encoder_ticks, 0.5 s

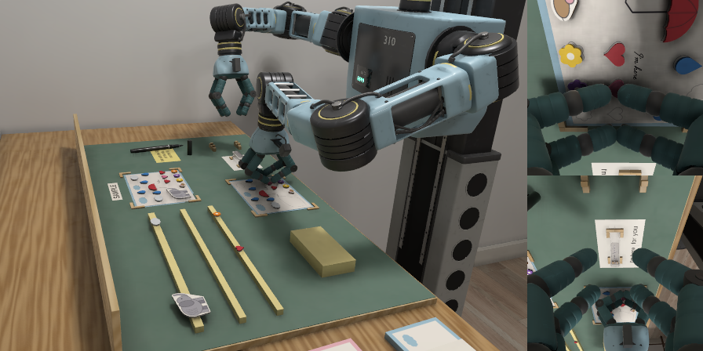R joints 104 92 -100 133 -76 84 41, 337 -278 132, -1 26 -97, -100 0 0, 28, tips 19 -22 131, 19 22 131, -19 22 131, -19 -22 131. L joints 69 5 -89 102 -112 89 97, 318 -91 11, 0 -7 -100, 100 0 0, 4, tips 19 9 110, 19 -11 110, -19 -6 109, -19 8 109. Torso joints 635. Base. Camera 737 875 451, -36 -85 -37, -93 37 5
3235,3096,916,3561,1187,3006,2510,28,19,-22,131,19,22,131,-19,22,131,-19,-22,131,2830,2100,1030,3214,777,3066,3155,4,19,9,110,19,-11,110,-19,-6,109,-19,8,109,635,0,0,2048

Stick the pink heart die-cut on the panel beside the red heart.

3236,3096,916,3561,1187,3007,2510,28,19,-23,132,19,22,131,-19,22,131,-19,-22,131,2828,2117,1040,3209,775,3046,3144,15,19,15,109,19,-15,110,-19,-15,109,-19,15,109,635,0,0,2048
